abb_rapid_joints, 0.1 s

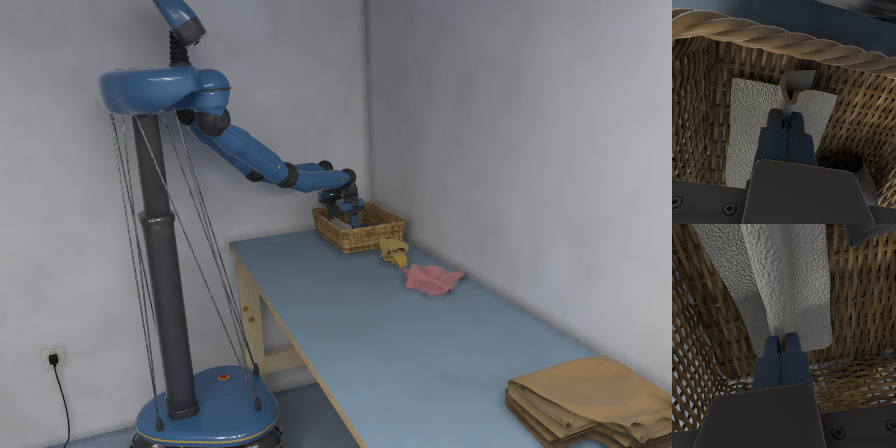R joints -18 44 41 -2 -78 -70, 671 -29 81, 13 0 -99, 99 -2 13, 5. L joints 0 37 54 0 -84 89, 674 213 80, 13 0 -99, 99 -1 13, 5. Torso joints 757. Base. Camera -343 -2194 788, 38 88 -28, 91 -41 -5
T_ROB_R: MoveAbsJ [-18.4,44.1,41.2,-2.5,-78.1,-70.2], vmax, fine, tool0;
T_ROB_R: g_MoveTo 4.5;
T_ROB_L: MoveAbsJ [-0.2,36.7,54.4,0.0,-83.6,89.5], vmax, fine, tool0;
T_ROB_L: g_MoveTo 5.3;
Set_torso [756.8];
Set_base [0.0,0.0,0.0];

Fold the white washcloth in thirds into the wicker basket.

T_ROB_R: MoveAbsJ [-18.1,46.0,37.1,-1.1,-79.2,-71.7], vmax, fine, tool0;
T_ROB_R: g_MoveTo 0.0;
T_ROB_L: MoveAbsJ [-0.3,37.6,52.4,-0.2,-86.0,90.5], vmax, fine, tool0;
T_ROB_L: g_MoveTo 6.7;
Set_base [0.0,0.1,0.0];
